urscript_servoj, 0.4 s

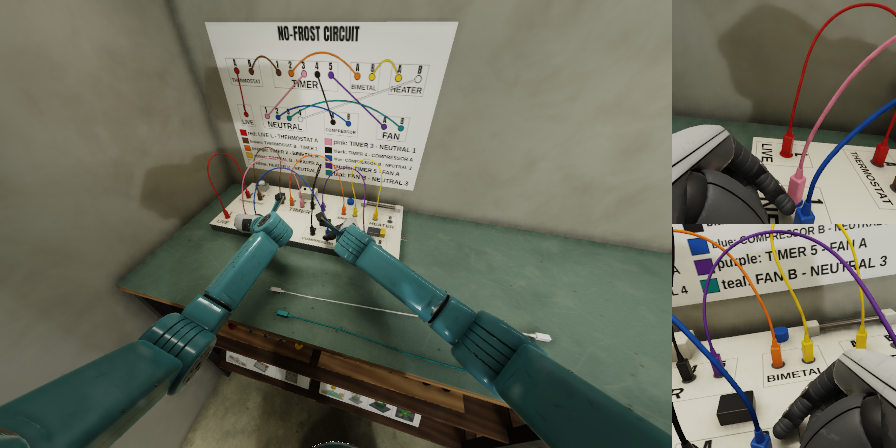R joints 53 0 -57 71 -1 -60 114, 632 70 50, 37 62 -69, 82 -57 -8, 13, tips 15 27 124, 15 67 126, 6 43 74. L joints 42 10 -25 73 -35 -80 132, 668 313 51, 76 9 -64, 9 -100 -4, 14, tips 15 -27 125, 15 -67 125, 6 -44 74. Torso joints 321. Base. Camera 147 8 524, 74 7 -66, 10 -100 0
servoj([0.9216, -0.0053, -1.0006, 1.2438, -0.0163, -1.0547, 1.9917]) # right
rq_move(220) # right
set_thumb([0.015, 0.027, 0.124]) # right
set_index([0.015, 0.067, 0.126]) # right
set_middle([0.006, 0.043, 0.074]) # right
servoj([0.7298, 0.1710, -0.4395, 1.2661, -0.6086, -1.3941, 2.3022]) # left
rq_move(219) # left
set_thumb([0.015, -0.027, 0.125]) # left
set_index([0.015, -0.067, 0.125]) # left
set_middle([0.006, -0.044, 0.074]) # left
set_torso([0.321])
set_base([0.000, 0.000, 0.0000])

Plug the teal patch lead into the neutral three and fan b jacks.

servoj([0.9150, 0.0598, -1.0322, 1.4727, -0.0417, -1.2330, 1.9884]) # right
set_thumb([0.015, 0.026, 0.125]) # right
set_index([0.015, 0.068, 0.125]) # right
set_middle([0.006, 0.044, 0.074]) # right
servoj([0.6856, 0.2482, -0.4219, 1.5357, -0.4763, -1.5687, 2.1440]) # left
set_thumb([0.016, -0.027, 0.124]) # left
set_index([0.015, -0.067, 0.126]) # left
set_base([0.000, 0.000, -0.0001])
